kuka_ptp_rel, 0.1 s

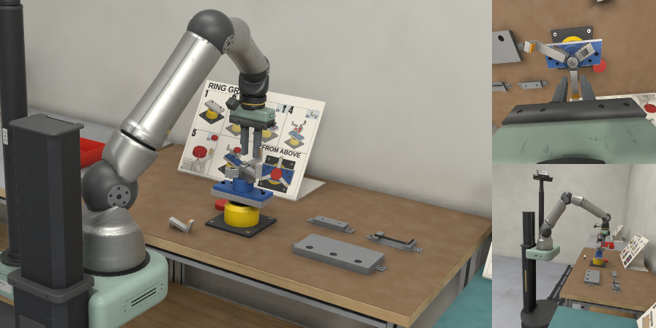R joints 28 33 40 93 -23 63 17, 580 2 1045, 0 0 -100, -2 100 0, 24. Torso joints 552. Base. Camera -1106 -1050 1691, 80 50 -32, 55 -84 4

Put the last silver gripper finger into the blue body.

PTP_REL {A1 1.25, A2 -1.43, A3 1.54, A4 -0.53, A5 1.43, A6 1.84, A7 -3.57}
GRIP(31.9)
